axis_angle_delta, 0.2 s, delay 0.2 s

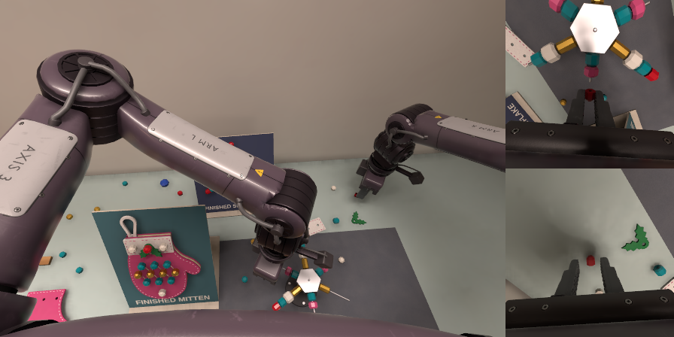R 528 -328 843, 0 0 -100, -88 47 0, 30. L 282 -41 916, 0 0 -100, -91 41 0, 13. Base. Head 2 54. Camera 129 -1 1506, 58 2 -82, 3 -100 0

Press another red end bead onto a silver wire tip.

right rotation: -1.00 0.07 -0.01 0.1
left gripper: 0.0
base: 0.0 0.0 0.0
